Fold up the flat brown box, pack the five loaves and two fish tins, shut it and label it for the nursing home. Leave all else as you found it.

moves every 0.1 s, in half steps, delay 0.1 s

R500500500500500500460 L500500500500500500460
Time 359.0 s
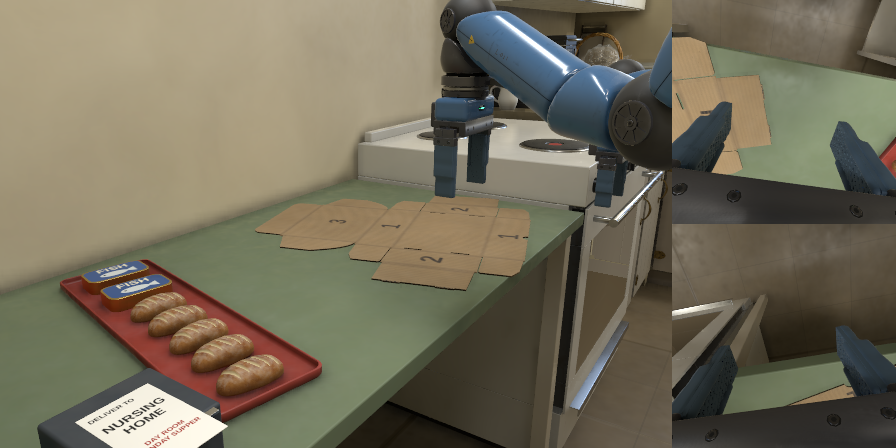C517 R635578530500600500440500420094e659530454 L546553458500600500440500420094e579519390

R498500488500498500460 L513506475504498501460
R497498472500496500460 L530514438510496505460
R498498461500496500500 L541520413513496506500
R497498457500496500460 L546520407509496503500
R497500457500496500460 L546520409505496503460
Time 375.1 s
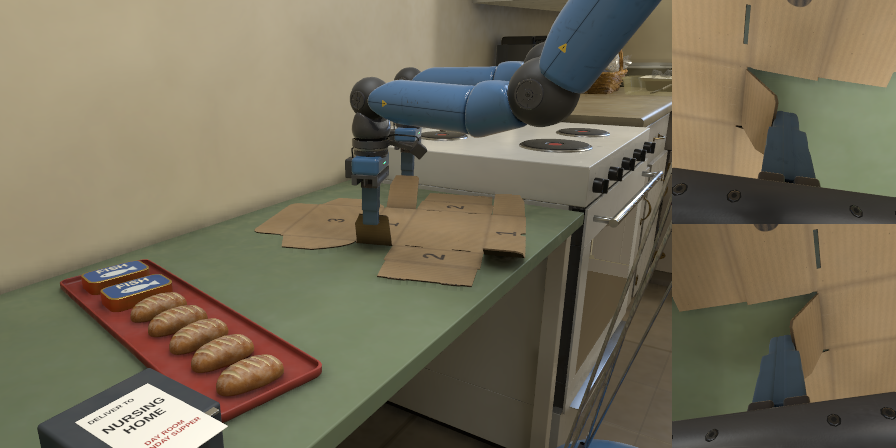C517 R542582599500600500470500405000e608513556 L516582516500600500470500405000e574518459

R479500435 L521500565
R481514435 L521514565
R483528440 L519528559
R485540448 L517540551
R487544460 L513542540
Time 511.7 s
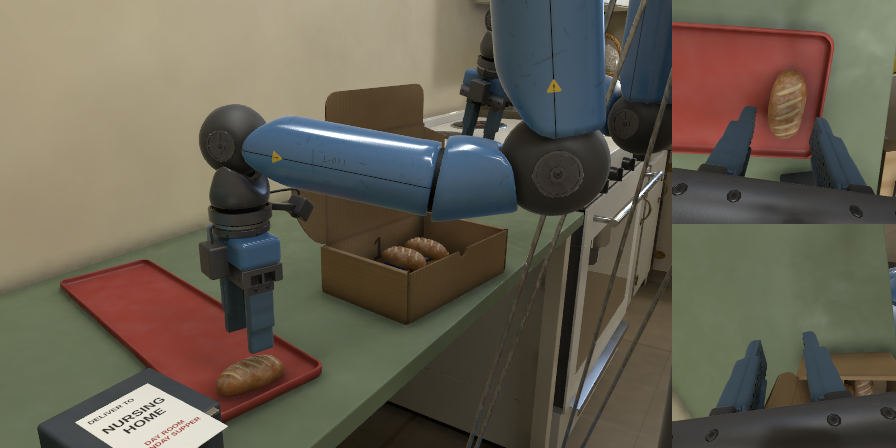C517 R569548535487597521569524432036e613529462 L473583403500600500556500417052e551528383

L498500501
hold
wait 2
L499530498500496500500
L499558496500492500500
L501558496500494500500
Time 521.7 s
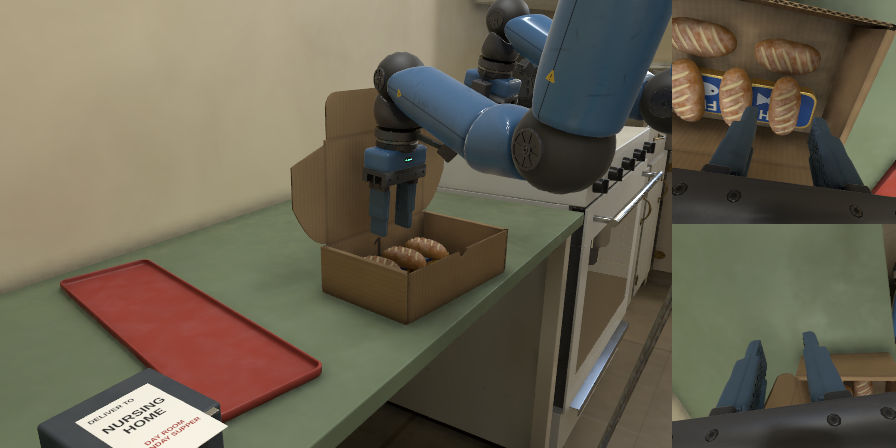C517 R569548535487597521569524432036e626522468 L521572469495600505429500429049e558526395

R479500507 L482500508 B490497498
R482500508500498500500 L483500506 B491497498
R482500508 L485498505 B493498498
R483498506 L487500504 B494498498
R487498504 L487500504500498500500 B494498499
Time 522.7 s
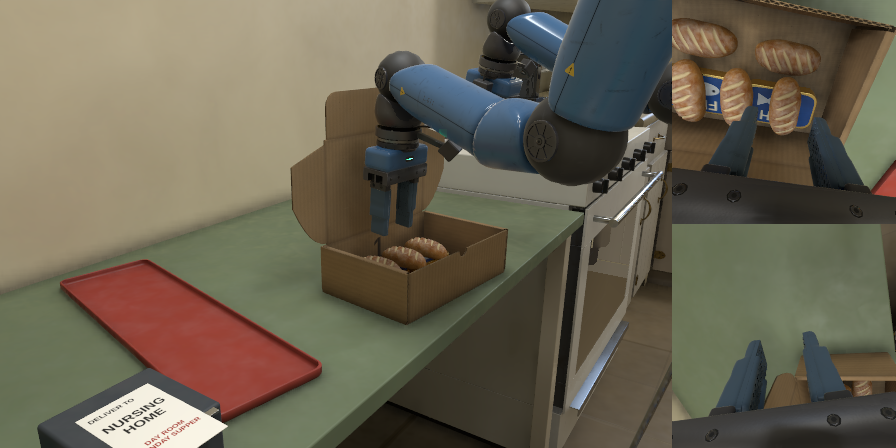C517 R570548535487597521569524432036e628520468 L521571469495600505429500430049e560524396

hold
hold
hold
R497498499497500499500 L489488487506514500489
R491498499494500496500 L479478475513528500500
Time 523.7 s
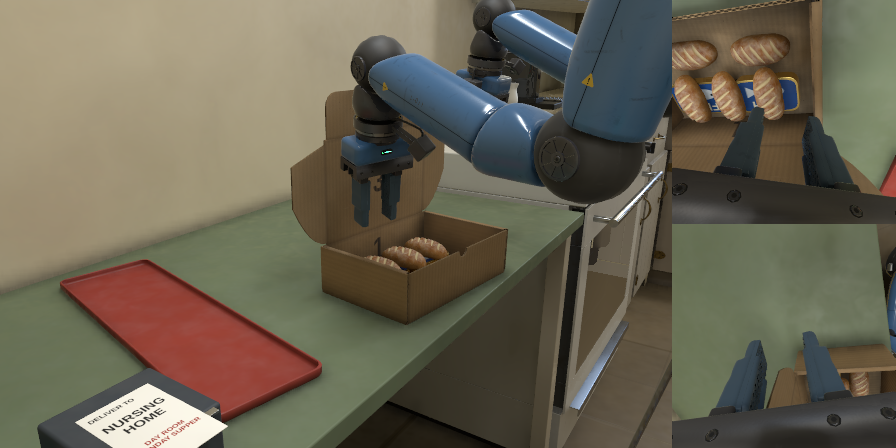C517 R566548534492599515570516430036e624517472 L514564461499598521410509457038e561526387

R489498497492500496500 L476476472515534499500
R489498497492500496500 L476476472515532499500
R489500499492500496500 L476476472515532499500
R489500499494500496500 L476476472515532501500
R489498499495500497500 L474476473515534501500
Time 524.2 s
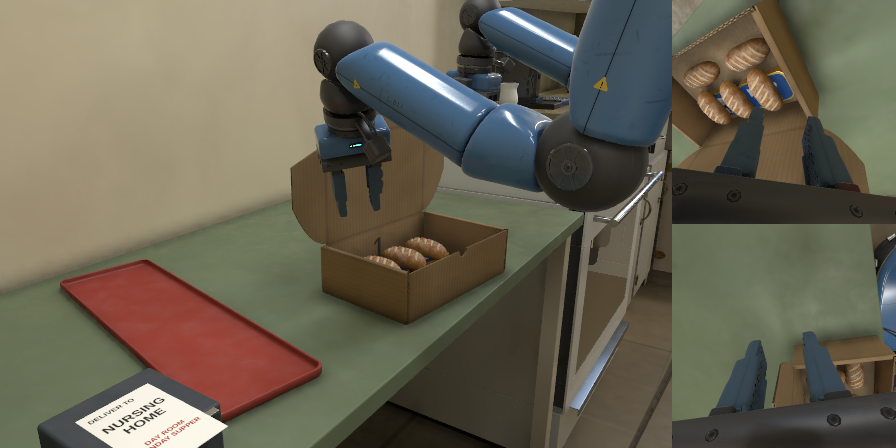C517 R563548534496600507570508429036e619513476 L506557452510593536401513493038e559527382

R489498499493500498500 L476476472515534499500
R489498499492500496500 L475476475515532499500
R489500499494500496500 L472480480515532501500
R489500499494500496500 L471484482515532501500
L468486487516532503500
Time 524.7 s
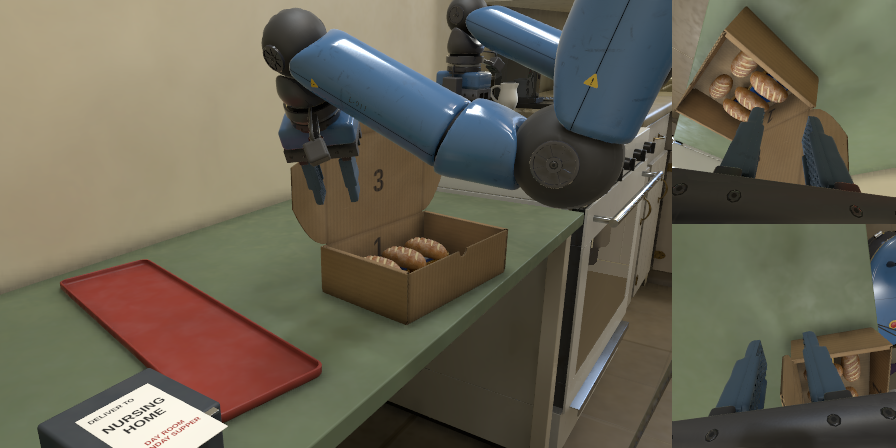C517 R560548534500600501570501429036e615509479 L499551446522587544404511527038e551526382

L464488493518530505500
L462494500518530505500
L459496505516530505500
L458498507514530504500
L456500514514530504500
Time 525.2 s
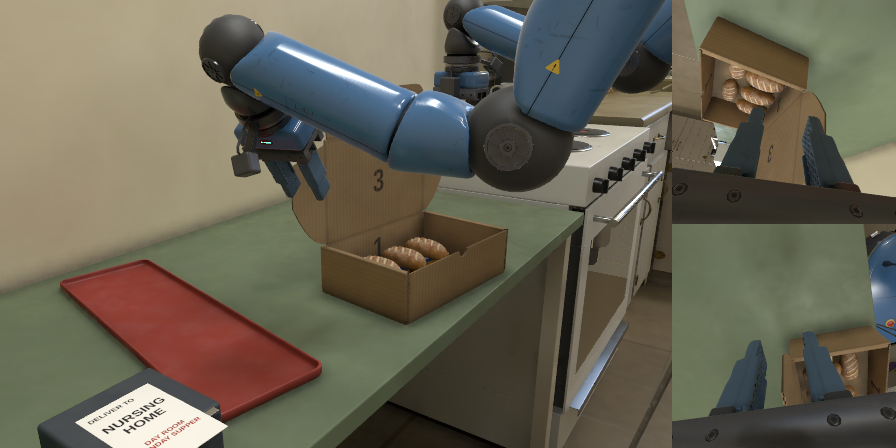C517 R560548534500600500570500429036e615509479 L488550446533580550416501555038e539521384

L455500538510530499500
L459500555504530494500
L476498542503520495500
hold
L502500499
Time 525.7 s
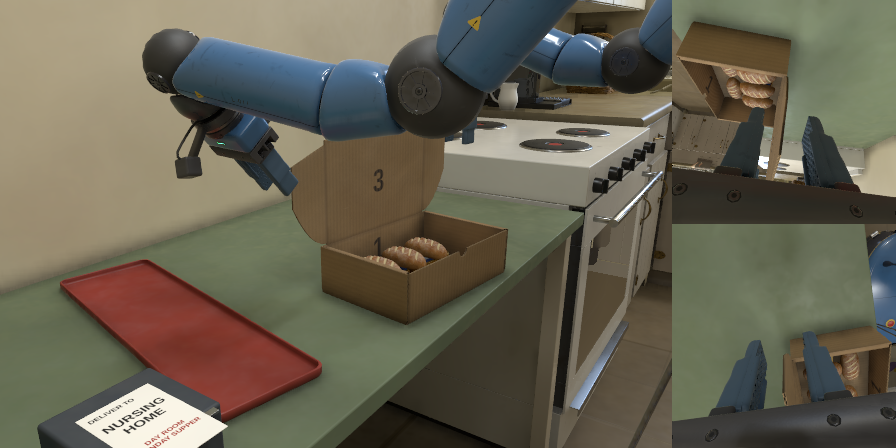C517 R559548534500600500570500429036e615509479 L480550455546576546430500571038e525511393

hold
L501498497498500501500
hold
R489500493 L505506509
R469500476 L520516523
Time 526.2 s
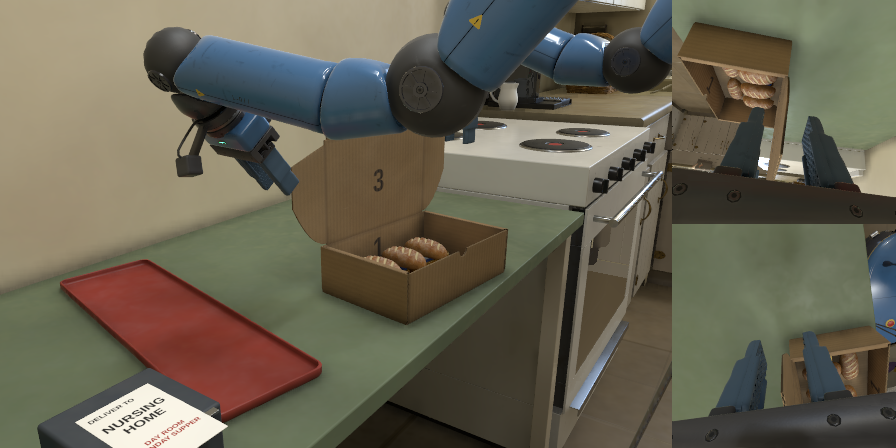C517 R559548533500600500570500429036e614509479 L480550455545577545430500571038e525511393

R457500466500498500500 L529522532
R459498463 L531522532
R469498470 L525516524502498499500
R487500485 L512506511
R497500497
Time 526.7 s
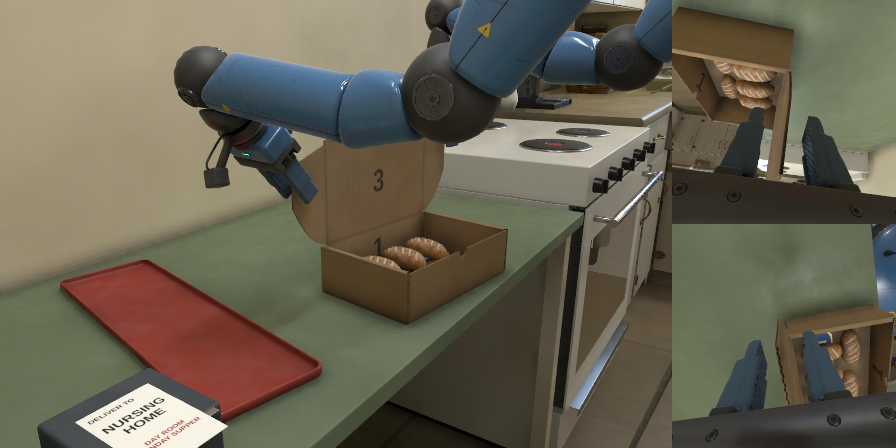C517 R550548526500600501571500430036e610508476 L487555462545576546429500571038e529513395

hold
R500500500500500500464 L500500500500500500462
hold
hold
R502498499
hold
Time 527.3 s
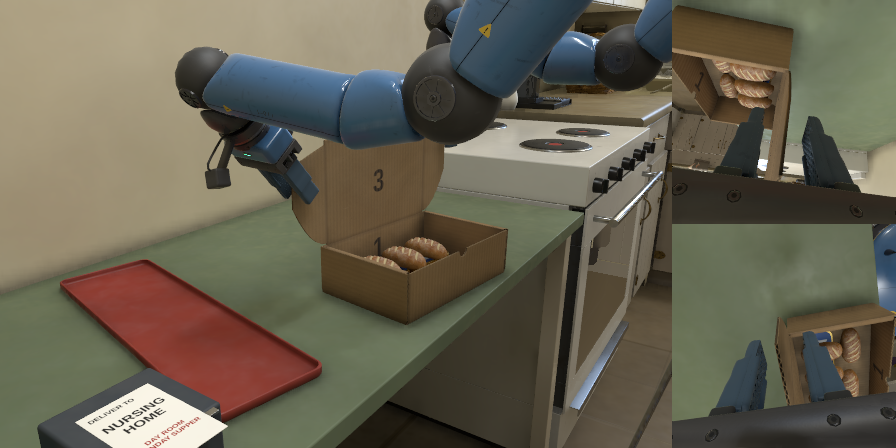C517 R550548525500600500571500429029e610508476 L487555462545576546429500570025e529513395

L502498499
hold
hold
hold
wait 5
R506502492501516502500 L509498495501486502500
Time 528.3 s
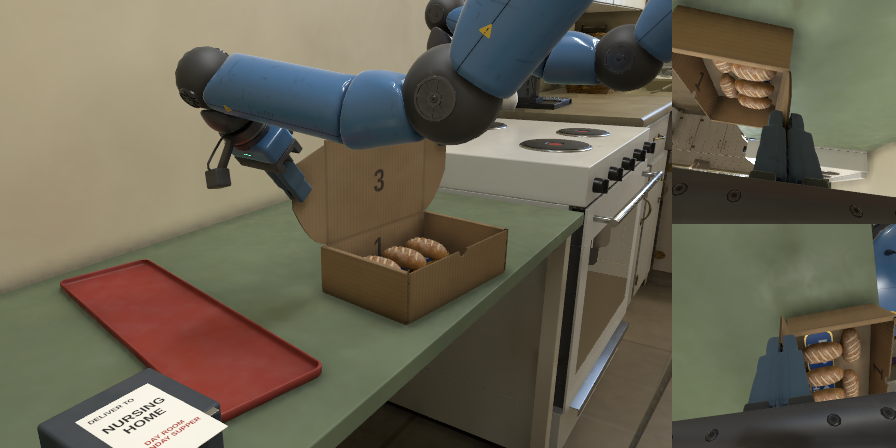C517 R550548526500600501571501429002e610508476 L487555462545576546429500570006e529513395

R513502483502532506500 L515498489503470503500
R516502478504536505500 L520498485506464504500
R515504476502536506500 L521500487506462504500
R513504477502538506500 L520500489506462504500
R512504477502538506500 L520502491507464502500
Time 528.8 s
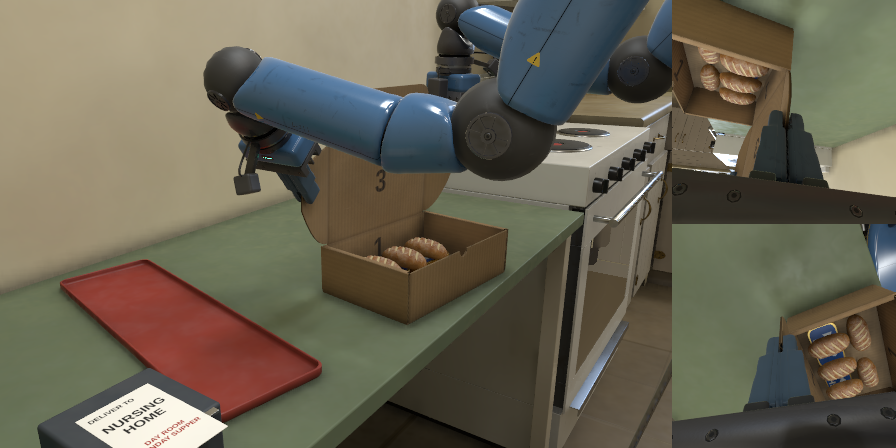C517 R553548522496600504551505414002e615512472 L490555459530576558414495550006e542521387

R510504478502538506500 L521502493507464502500
R510504478502538506500 L522502495507464502500
R508506479501536508500 L522502495507464502500
R507506477501536508500 L522502495507464502500
R505506477501538508500 L520504498507464502500
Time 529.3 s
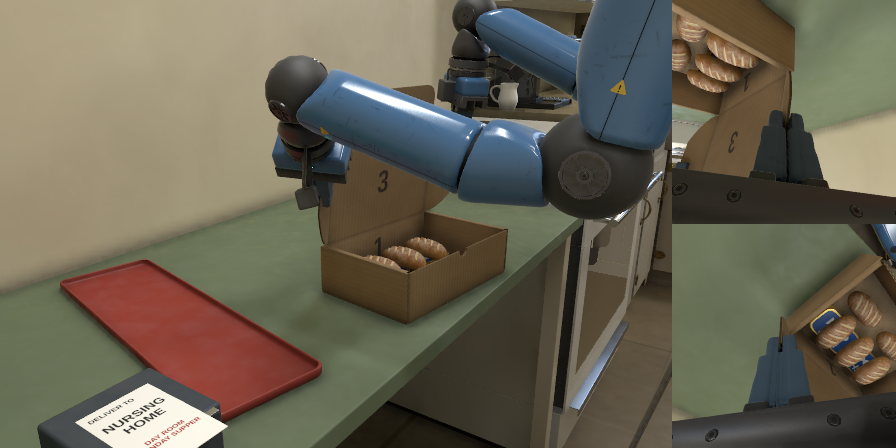C517 R556549516492599508514509401002e621518465 L496555457503571570401491513006e563529375

R503506478501538508500 L521504500509464501500
R501506477501536508500 L521504500509464501500
R501506477501536508500 L519504500509464501500
R500506479499536511500 L520504502508466499500
R500506479499536511500 L520502502508466499500
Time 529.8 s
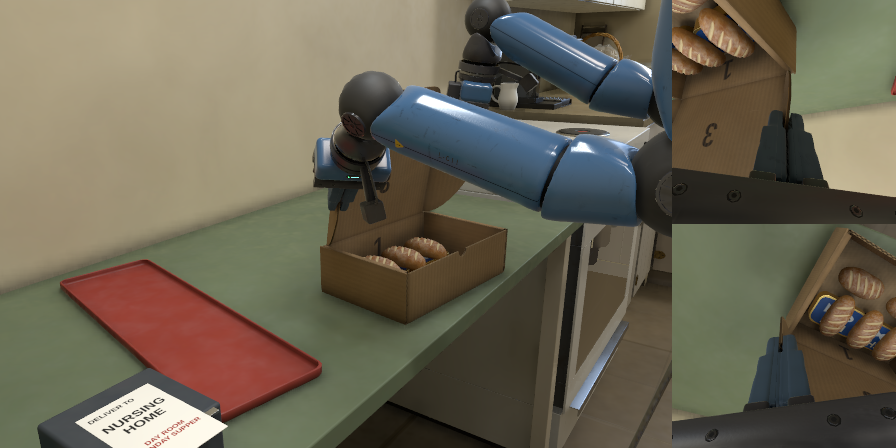C517 R557550510489599512482510402002e625521460 L500557456479566572402490481006e576529367

R497506478499536511500 L520504502510464499500
R498506480499536511500 L520504504510464499500
R496506480499536511500 L518504505510464499500
R494506481497534511500 L518504505510466499500
R494506483497534511500 L517504507510466497500
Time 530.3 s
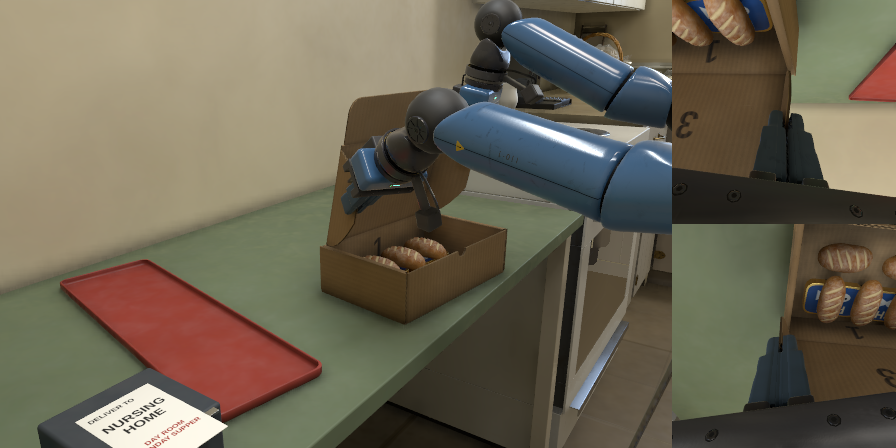C517 R557552504484597516449506414002e629524456 L505558457456560566415494448006e584528357

R494506483498534513500 L517504507511466496500
R494508483500532513500 L517504507512468498500
R496510482502528514500 L514506504513472502500
R505518482511518520500 L513512496518482511500
R513524483518506522500 L513518489521494518500
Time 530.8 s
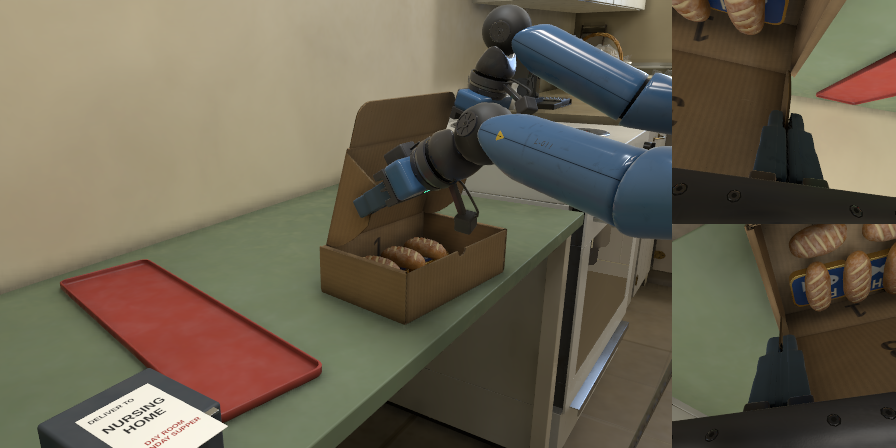C517 R555554499477595523423497436002e637527449 L510560458435551556436503423006e582528352

R520526483521498520500 L512518486519502521500
R520526485521496518500 L510518486517504520500
R515522489517496513500 L510516491513504515500
R507512496 L505508496506502506500
R500504500503498501500
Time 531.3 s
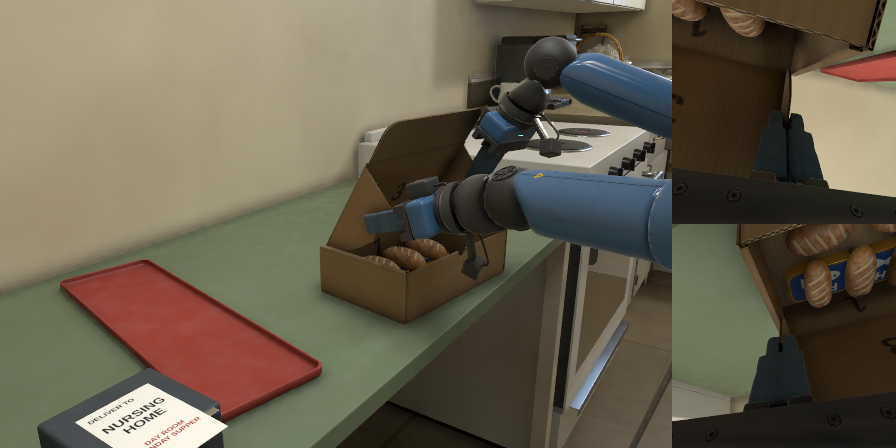C517 R559560495462584538425496434002e652529440 L513565455429529564434504425006e583526346

L500500500
hold
R501502502
R501502502502498499522
R501502504502496499500
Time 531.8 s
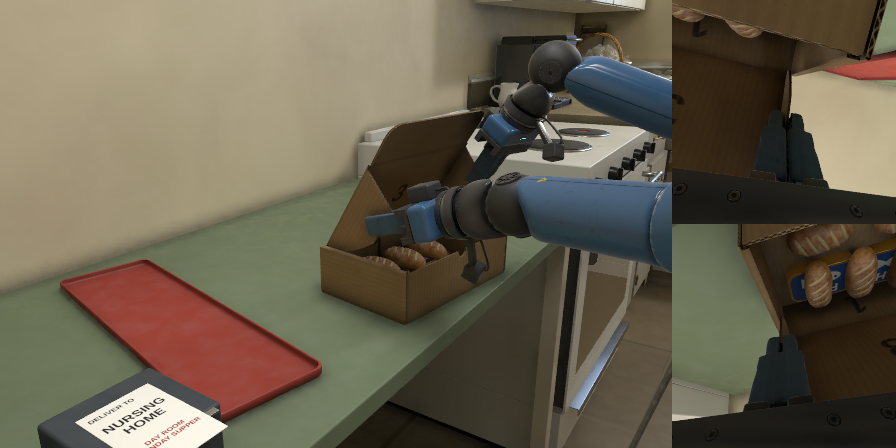C517 R559560495462584538426497433002e652529440 L513565455429529564434504425006e583526346

R501502504504494499500
R501502504504494499500
R510500497503494497540
R529496480503492497540
R534486476505486496540
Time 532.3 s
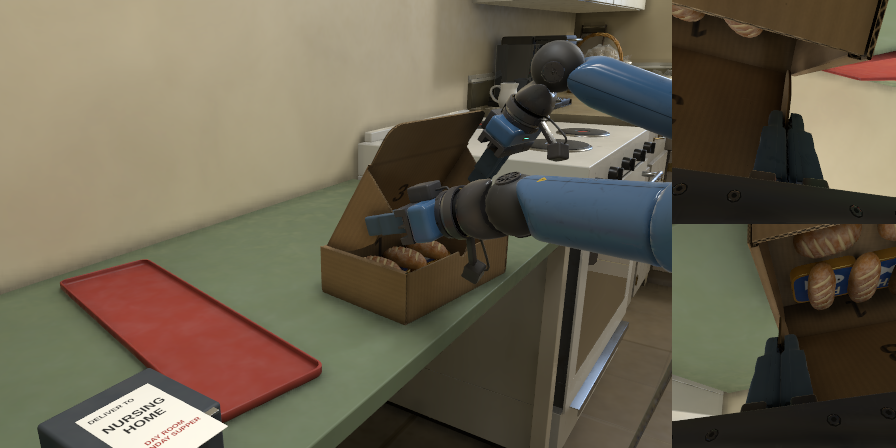C517 R563560494462584538430500429019e656529439 L513565455429530564434504425006e583526346

R522468497509476495540
R509458516510470492537 L500500500
R504458524510468491500
R500458525511466490500
R500456525511466490500
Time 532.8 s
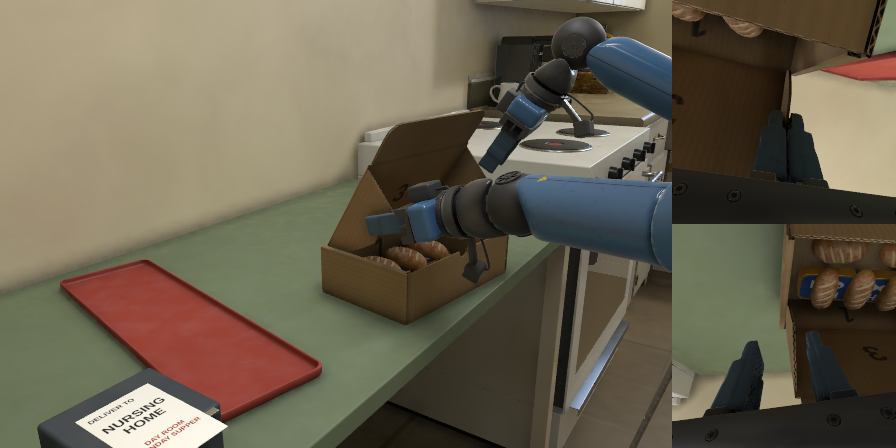C517 R566550496458584535449510414042e656529439 L513565455429530564434504425006e583526346

R504456524510466491500
R504454524510466491500
R502456525510468491500
R502456525512468492500
R502458525512466492500
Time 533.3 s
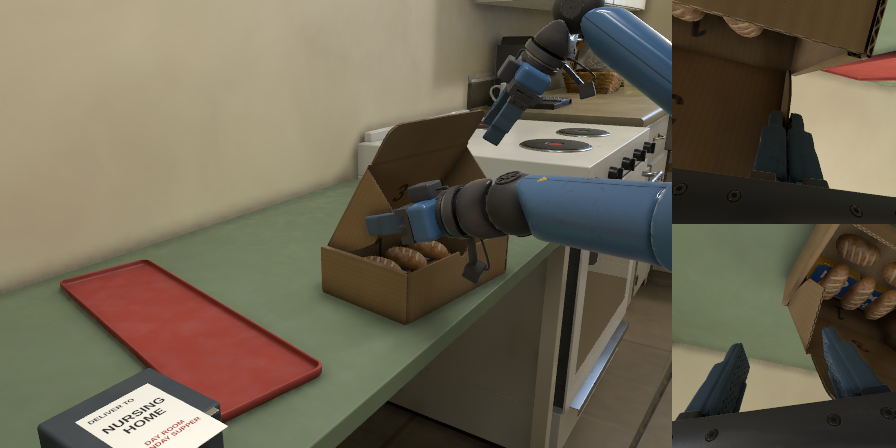C517 R567537504454584529484524404070e647529445 L513565455429530564434504425006e583526346

R497460524510466491500
R490462520510468491500
R482468514511468490500
R471474509511468490500
R461480504510466491500
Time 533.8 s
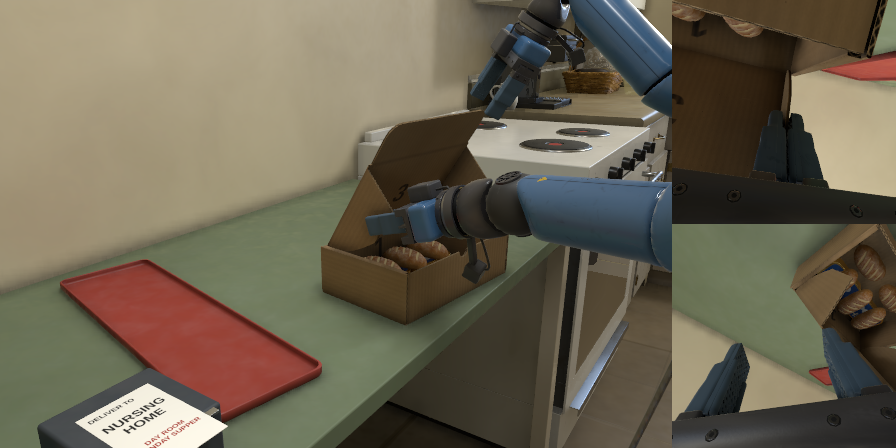C517 R564528508454586523515533407070e640527453 L513565455429530564434504425006e583526346

R453484497510466491500
R448490483510468491500
R447494467510468492500
R443500449512466492500
R440504438511466490500
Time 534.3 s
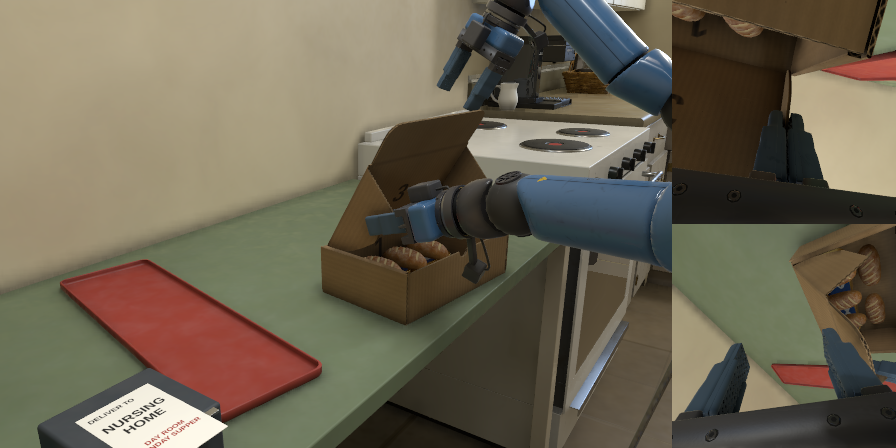C517 R548525501455588516549540423070e627523458 L513565455429530564434504425006e583526346

R440504433510468491500
R452504444506474494500
R477502474503488497500
R494500496
hold
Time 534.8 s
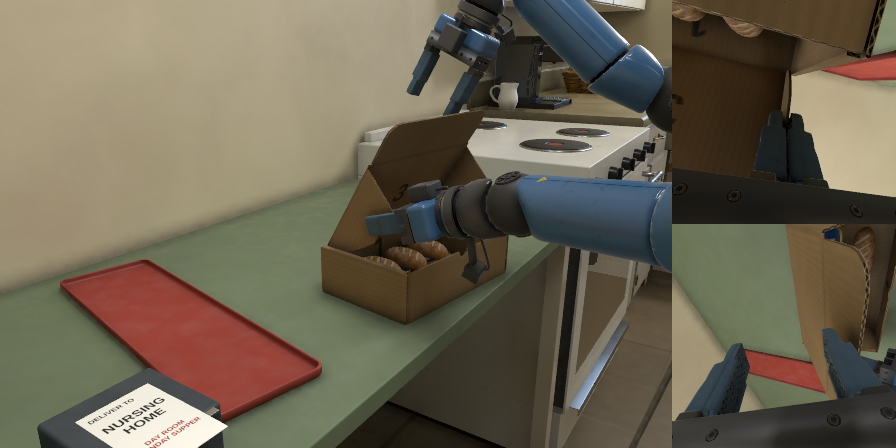C517 R538525490458590514565541435070e621521455 L513565455429530564434504425006e583526346

hold
hold
R510506491
R521514481
R525524475
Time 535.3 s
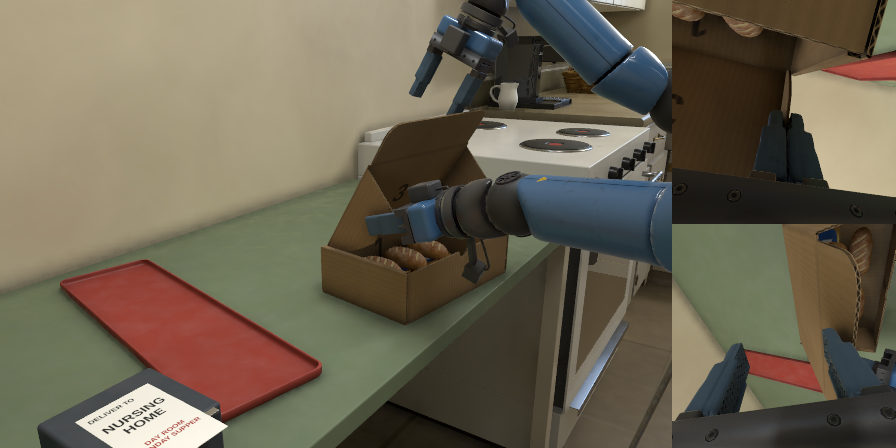C517 R541527488457589514564541435070e624522453 L513565455429530564434504425006e583526346

R524536475497500497500
R519552481494500494500
R511564488494500494496
R506572494494500494500
R502574499494500494492
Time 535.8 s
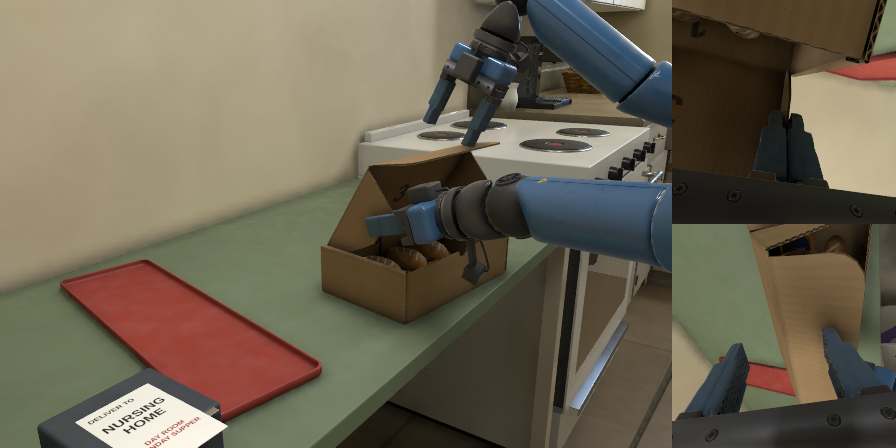C517 R545540484462592509566535433065e631525450 L513565455429529564434504425006e583526346

R490562509
R481550519
R473534528501500502500
R469522533503500503500
R469510533506500506500
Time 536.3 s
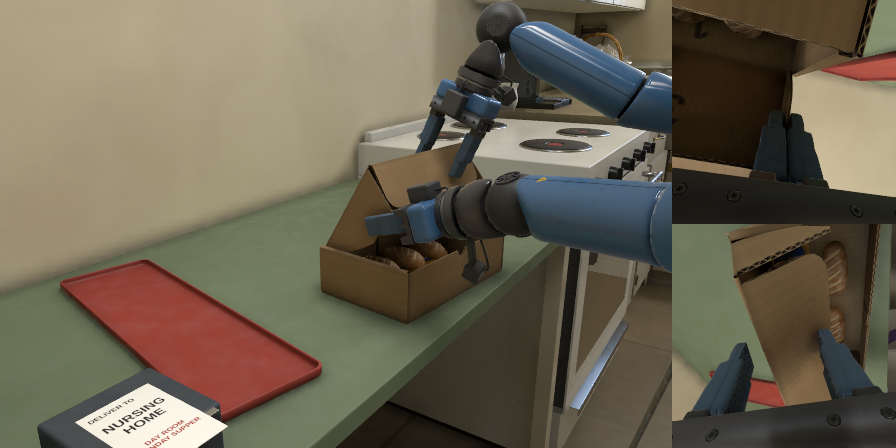C517 R540551489463592508566533433062e629525452 L513565455429530564434504425006e583526346

R471500528506500506497
R481498519504500505500
R494498506
R514498485499500498500
R530498469494500494500
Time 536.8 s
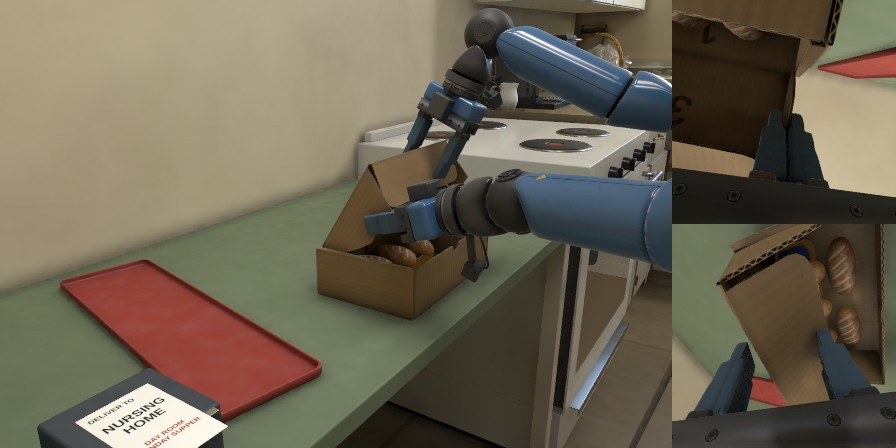C517 R538551491461592510566535434059e628524452 L512565455428530562435502424006e583526347

R530498469487500487500
R522494476484500482500
R517492480479500482500
R515494482479500482500
R510496491487500487500
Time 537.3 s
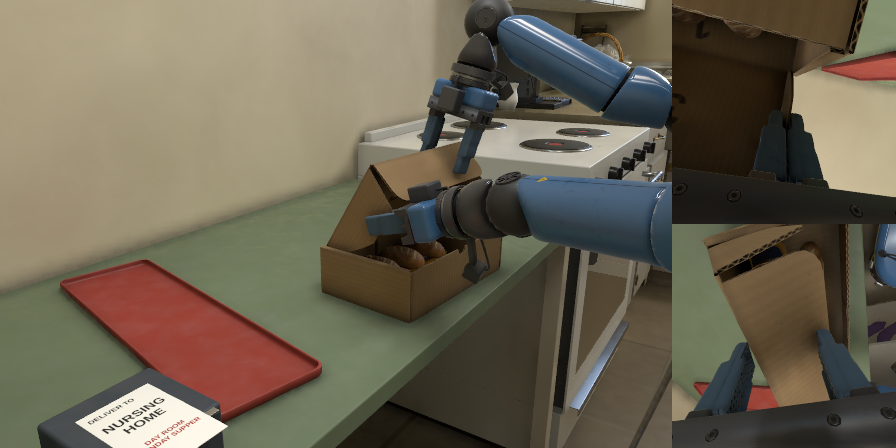C517 R544550485475597495569514430060e625523454 L513565455429530564434504425006e583526346

hold
hold
L500500500499500503518
R502500499 L500500500497502503500
L498500501497504503500
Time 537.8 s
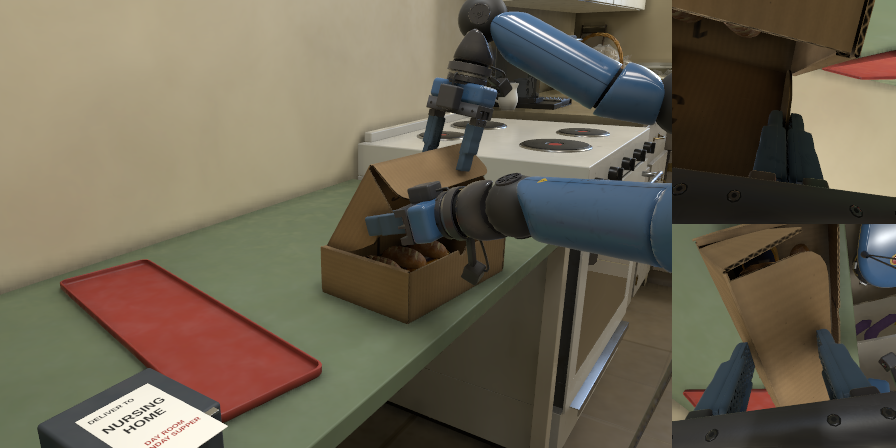C517 R544549484477597493570512429060e624522455 L513565455430529565433503426014e584526346

L503500497
L525504475496502501500
L542508455496504501500
L528504449489506499500
L504498454480508498476
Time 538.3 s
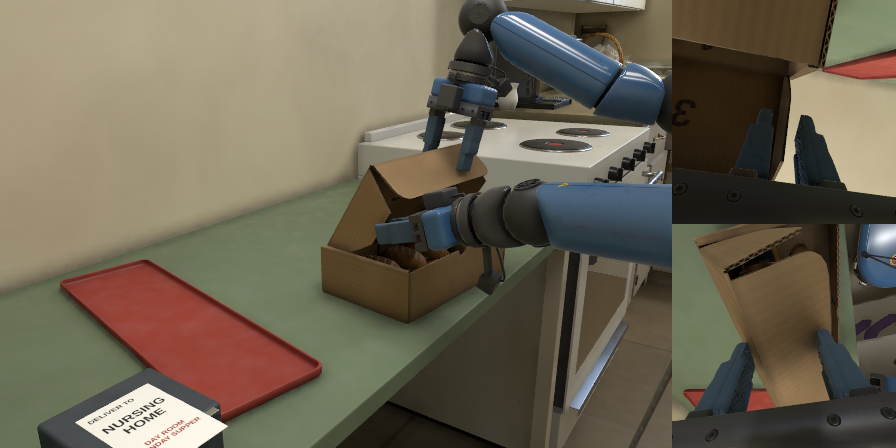C517 R544549484477597493570512429060e624522455 L518566448432531566430499428024e585524340

L489492468479508499500
R501502502499498498500 L481490479480508498500
L477490482480508498500
R501504504 L472484486476508497500
R501506504497498499500 L466478492472510497500
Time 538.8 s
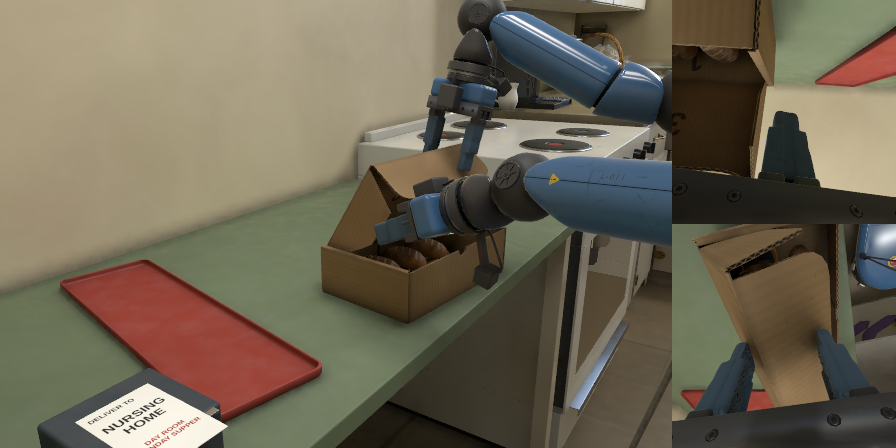C517 R545549485478597493571511430060e624522455 L513563440438547563425486436000e595522339

R503508503500498500500 L463474497469512495500
R506512500503498503500 L460472500467514496500
R509516495506498506500 L457474503467514496500
R508516493509500508500 L457480510469516495500
R510516492509500510497 L460490519473520494500
